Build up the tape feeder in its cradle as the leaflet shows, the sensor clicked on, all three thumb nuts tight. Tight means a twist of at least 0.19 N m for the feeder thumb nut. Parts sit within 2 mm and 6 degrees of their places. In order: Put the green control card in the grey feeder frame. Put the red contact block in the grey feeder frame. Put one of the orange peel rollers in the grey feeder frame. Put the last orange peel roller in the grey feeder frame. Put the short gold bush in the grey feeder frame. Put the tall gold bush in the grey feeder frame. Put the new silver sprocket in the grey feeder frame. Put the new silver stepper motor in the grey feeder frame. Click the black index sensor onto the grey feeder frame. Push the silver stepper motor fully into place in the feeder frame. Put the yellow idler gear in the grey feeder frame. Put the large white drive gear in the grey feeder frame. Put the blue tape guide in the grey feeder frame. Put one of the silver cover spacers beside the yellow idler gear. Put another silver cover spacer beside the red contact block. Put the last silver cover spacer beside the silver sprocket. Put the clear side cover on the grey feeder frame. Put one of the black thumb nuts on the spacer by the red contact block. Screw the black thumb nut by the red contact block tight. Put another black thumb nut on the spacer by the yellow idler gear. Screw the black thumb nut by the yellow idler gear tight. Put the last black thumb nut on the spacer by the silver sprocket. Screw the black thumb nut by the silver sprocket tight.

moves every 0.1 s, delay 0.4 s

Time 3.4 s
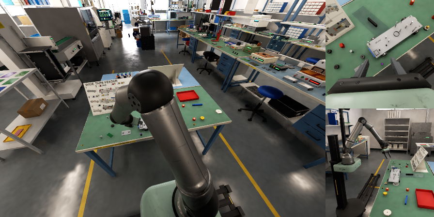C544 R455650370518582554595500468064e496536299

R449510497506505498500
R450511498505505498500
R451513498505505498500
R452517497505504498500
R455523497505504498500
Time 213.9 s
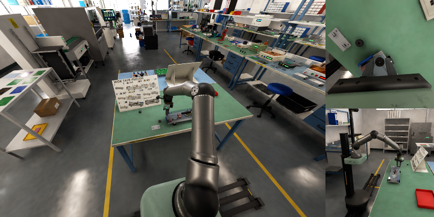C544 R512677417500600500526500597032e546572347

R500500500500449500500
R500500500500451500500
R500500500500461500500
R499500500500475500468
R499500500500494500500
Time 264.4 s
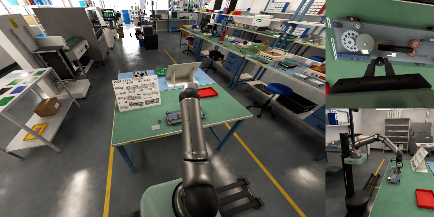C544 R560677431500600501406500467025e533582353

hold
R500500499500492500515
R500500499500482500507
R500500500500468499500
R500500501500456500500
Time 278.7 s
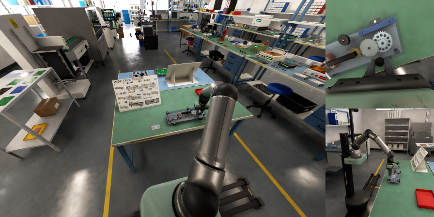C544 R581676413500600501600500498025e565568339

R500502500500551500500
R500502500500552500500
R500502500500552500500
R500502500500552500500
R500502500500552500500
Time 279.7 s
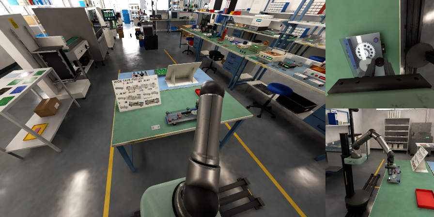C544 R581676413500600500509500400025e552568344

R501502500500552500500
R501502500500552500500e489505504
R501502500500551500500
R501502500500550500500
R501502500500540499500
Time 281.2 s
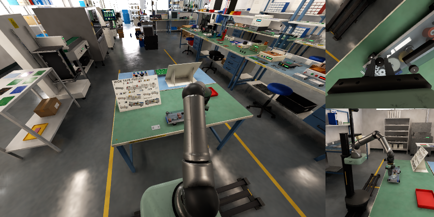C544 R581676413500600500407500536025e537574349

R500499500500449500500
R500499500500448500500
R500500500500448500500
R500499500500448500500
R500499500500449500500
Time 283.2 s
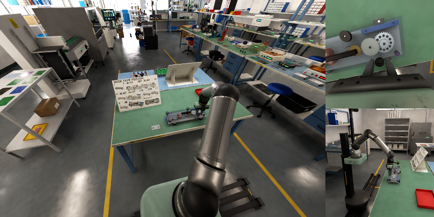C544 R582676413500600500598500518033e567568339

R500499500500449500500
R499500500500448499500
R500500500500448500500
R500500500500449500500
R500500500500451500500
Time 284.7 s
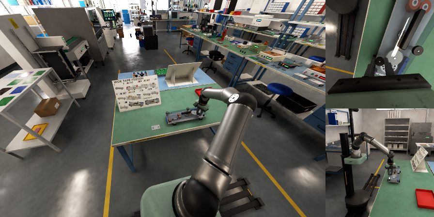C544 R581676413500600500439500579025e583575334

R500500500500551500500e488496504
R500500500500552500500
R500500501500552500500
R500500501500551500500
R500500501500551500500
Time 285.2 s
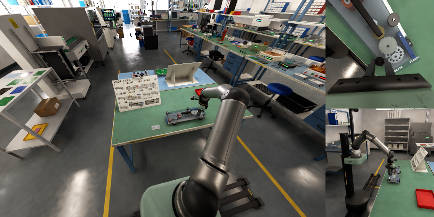C544 R582676413500600500532500595025e575570336

R500500501500552500500
R500500501500552500500
R501500501500551500500
R501500501500551500500
R501501501500552500500
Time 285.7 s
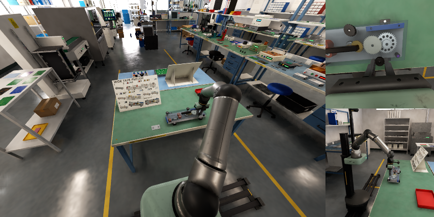C544 R581676413500600500599500514025e567568339

R501501501500552500500
R501501501500552499500e487500504
R501501500500551499500
R501501500500551500500
R501501500500552500500
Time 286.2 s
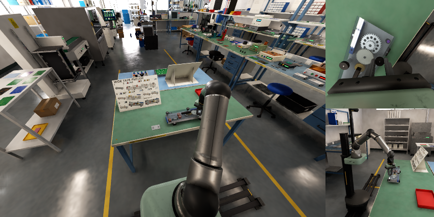C544 R581676413500600500565500424025e558567342

R501501500500552499500
R501501500500551499500
R501501499500551499500
R501501499500552500500
R501501499500552500500
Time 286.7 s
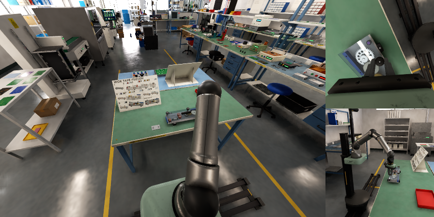C544 R581676413499600500471500404025e550568344

R501501499500552499500
R501501499499549499500
R501501499499539500500
R500501499500526500500
R500501499500513500500
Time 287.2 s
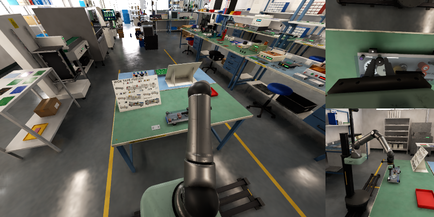C544 R581676413499600501407500464025e541571347

hold
hold
R500501499499492500514
R500501499499482500507
R500500500500467500500
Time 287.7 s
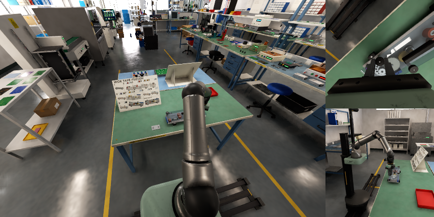C544 R581676413500600501407500536025e536573349

R500499500500455500500
R500499500500450500500
R500500501500448500500
R500500500500448500500
R500500500500449500500
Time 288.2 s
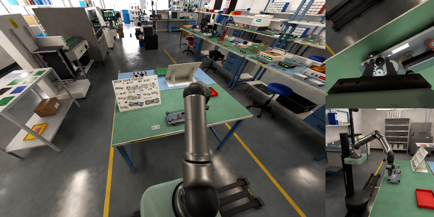C544 R582677413500600500400500508032e538572348

R500500500500448500500e519495494
R500500500500448501500
R500499500500449500500
R500500500500449500500
R500500500500448500500
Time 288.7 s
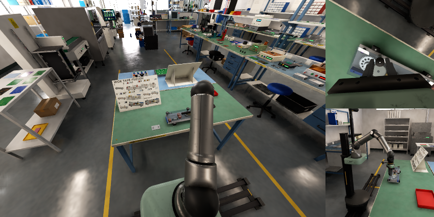C544 R582676413501600500439500421032e546569346

R501500500500448500500
R499500500500449500500
R500500500499449500500
R500500500499449500500
R500500500500449500500
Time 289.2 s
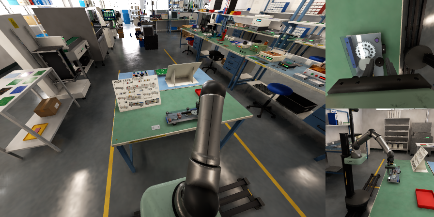C544 R582676413500600500534500406032e555567343

R500500500500448500500
R500500500500448500500
R500500500500449500500
R500500500500449500500
R500500500500449500500e518506494
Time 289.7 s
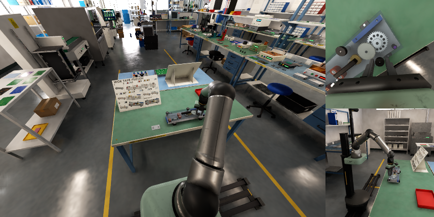C544 R581676413500600500595500468032e563568340

R500500500500449500500
R500500500500448500500
R500500500500448500500
R500501500500449500500
R500501500500449500500
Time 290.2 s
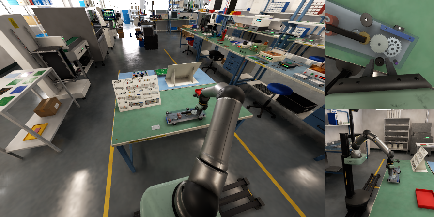C544 R581676413500600500571500571032e572569337

R500500500500449500500
R500500500500450500500
R500500500500461500500
R500500500500476500468
R500500500500494500500
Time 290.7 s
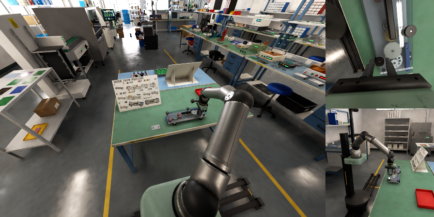C544 R581676413500600500479500598032e580573334

R500500500500513500500
R500500500500532500500e496496501
R500500500500546500500
R500500500500551500500
R500500500500551500500
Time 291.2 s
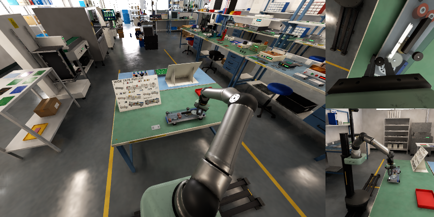C544 R581676413500600500428500569026e584575333

R500500500500552500500
R500500500500552500500
R500500500500551500500
R500501500500551500500
R500501500500551500500
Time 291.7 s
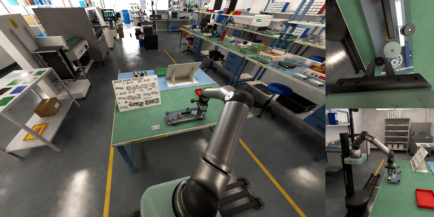C544 R581676413500600500503500600025e579572335

R500501501500552500500
R500501501500552500500
R500501501500552500500
R500501501500551500500e487499504
R501501501500551500500
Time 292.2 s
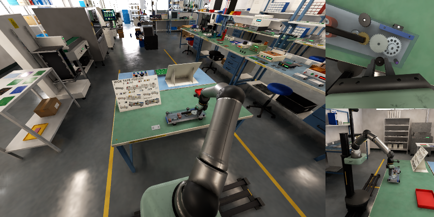C544 R581676413500600500580500560025e570569338

R501501501500552500500
R501501501500552500500
R501501500500551500500
R501501500500551499500
R501501500500552499500
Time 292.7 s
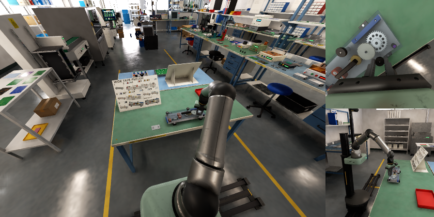C544 R581676413500600500594500465025e562567340

R501501500500552500500
R501501500500551500500
R501501500500551500500
R501501500499552500500
R501501500499552500500e488505505
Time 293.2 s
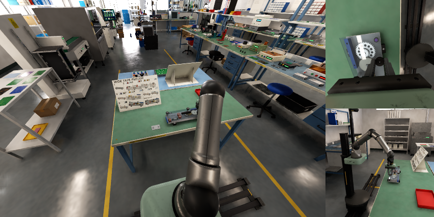C544 R581676413500600501520501402025e553568343

R501501499500551499500
R501501499500551499500
R501501499500552500500
R501501499500550500500
R501501499499539500500
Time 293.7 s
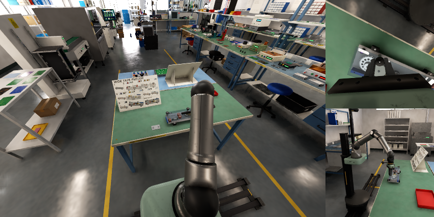C544 R581676413500600500422500438025e545570346

R500501499499526500500
R500501499500513500500
R500501499500504500500
hold
hold
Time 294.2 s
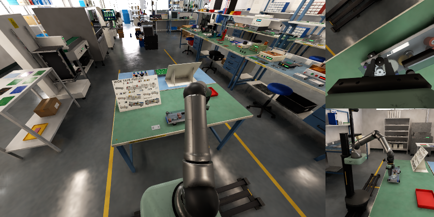C544 R581676413500600501403500525025e537573348

R500501499499492500514
R500501499499481500507
R500500500500467500500
R500499500500455500500
R500500500500449500500
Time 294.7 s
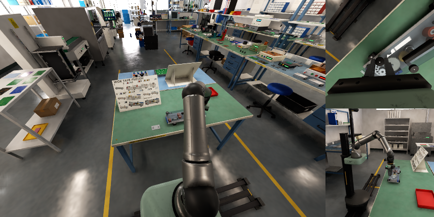C544 R581676413500600501407499537025e536573349

R500500501500448500500
R500500500500448500500
R500499500500449500500
R500499500500449500500
R500500500500448500500
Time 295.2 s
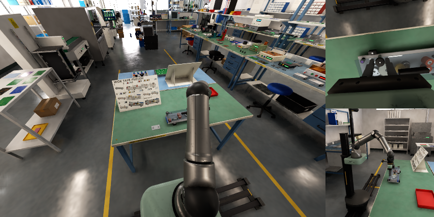C544 R582677413500600500405500469032e541571347

R500501500500448500500
R500500500500449501500e519498494
R500500500500449500500
R500499500500449500500
R499500500500449500500
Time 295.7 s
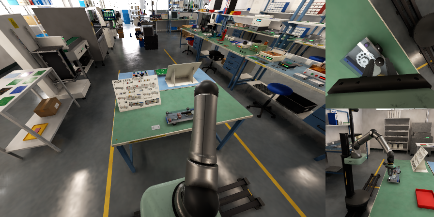C544 R581676413500600500465500406032e549568345

R501500500500448500500
R500500500499449500500
R500500500500449500500
R500500500500449500500
R500500500500449500500e518503494
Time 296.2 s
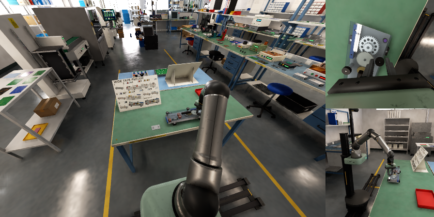C544 R581676413500600501568500427032e558567341

R499501501500448500500
R501500500500448500500
R500500500500449500500
R500500500500449500500
R500500500500449500500
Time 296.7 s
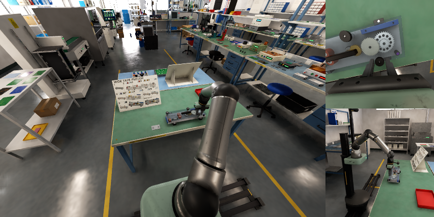C544 R581676413500600500598500518032e567568339

R500500500500449500500
R500501500500448500500
R500500500500448500500
R500500500500449500500
R500500499500451500500e515508495
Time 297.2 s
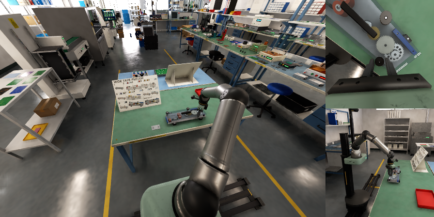C544 R582676413500600500538500593032e576571336

R500500500500461500500
R500500500500475500468
R499501500500494500500
R500500500501513500500
R500500500501532500500
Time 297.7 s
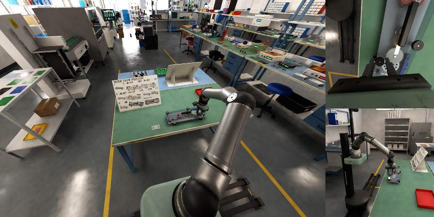C544 R581677413500600500443500582032e583575334

R500500500500546500500
R500500500500551500500
R500500500500552500500
R500500500500552500500
R500500500500551500500e489496504
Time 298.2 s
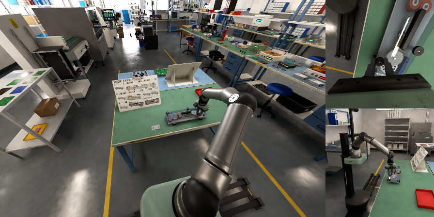C544 R581677413500600500439500579025e583575334

R500500500500551500500
R500500500500552500500
R500500500500552500500
R500500500500551500500
R500500500500551500500
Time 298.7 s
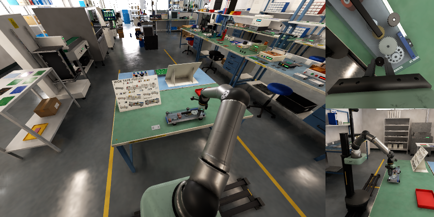C544 R581677413500600500532500595025e576571336

R500500500500551500500
R500500500500552500500
R501500500500552500500
R501500500500551500500
R501500500500551500500
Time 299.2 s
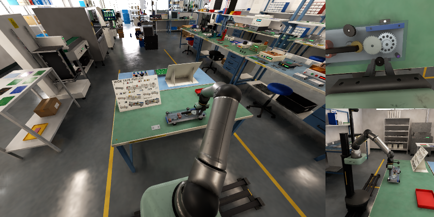C544 R581676413500600500599500514025e567568339

R501500500500552500500
R501501500500552500500
R501501500500551500500e488502504
R501501500500551500500
R501501500500552500500
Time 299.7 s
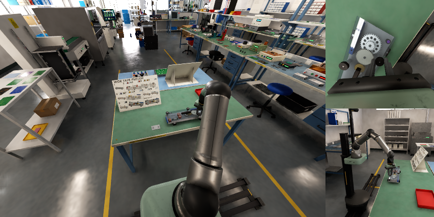C544 R581676413500600500565500424025e558567342

R501501500500552500500
R501501500500551500500
R501501500499551500500
R501501499499552499500
R501501499500552499500
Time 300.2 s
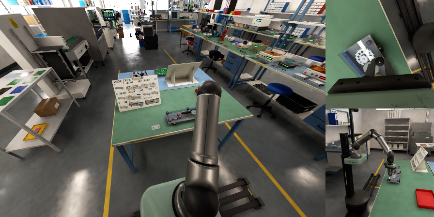C544 R581676413500600501470500404025e550568344

R501501499500551500500
R501501499500549500500
R501501499499539500500
R500500499499526500500
R500500499499513500500
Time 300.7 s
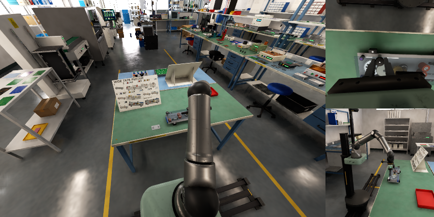C544 R581676413500600500407500464025e541571347

R500500499500504500500
hold
hold
R500500499499492500514
R500500499499482499508
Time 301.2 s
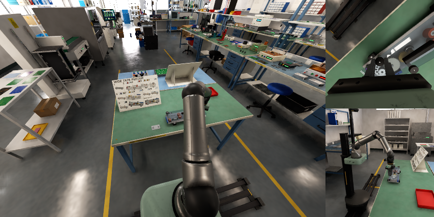C544 R581676413500600500406499535025e536573349

R500500500500467500500
R500500500500454500500
R501500500500449500500
R500500500500449500500e518493495
R500500501500449500500
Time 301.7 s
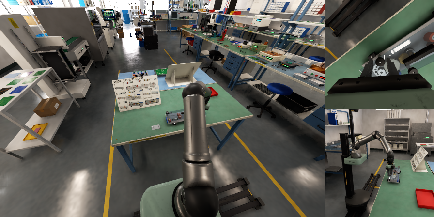C544 R581676413500600500403500524037e537573349

R500500500500448500500
R499500500500448500500
R500500500500449500500
R500500500500449501500
R500500500500448500500
